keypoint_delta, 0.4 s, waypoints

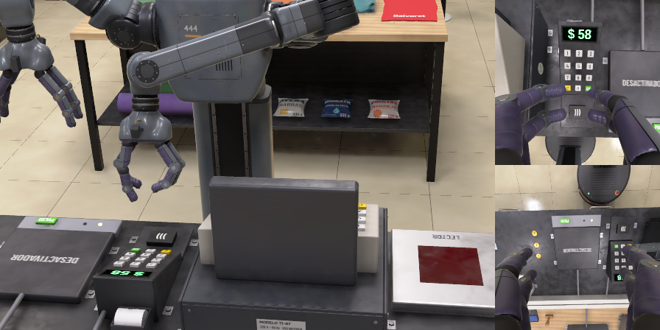R -502 684 1576, 0 100 0, 99 0 -16, 151, tips 22 -87 176, 22 87 176, -22 87 176, -22 -87 176. L -264 839 1489, -5 94 -34, -99 0 15, 36, tips 6 28 184, 22 -27 158, -22 -27 158, -22 27 158. Camera 1009, -2 47 88, 100 5 0

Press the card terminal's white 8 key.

R500500500 L500500499386500519614500483t516559491i500439518m500439517r500561517
